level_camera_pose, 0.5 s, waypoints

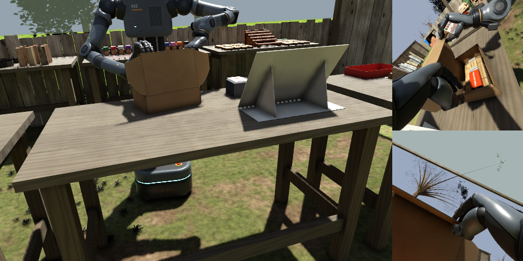R -212 148 1253, 52 18 -84, 1 -98 -21, 10, tips 17 33 123, 25 59 125, 6 60 124, -14 60 121. L -23 223 1383, 2 99 -15, 65 10 75, 15, tips 17 -31 123, 25 -62 125, 6 -63 125, -14 -62 121. Base. Camera 1249, -2 39 92, 100 4 0
R447537563552518416501402479010t500500500i500500500m500500500r500500500 L494556596502599485565510575015t500500500i500500500m500500500r500500500 B500500500

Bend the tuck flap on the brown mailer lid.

R429535546559550436497422437043t500485500i502516498m500518500r499516500 L509535591486598484510517598039t500512500i501487500m500488500r499487500
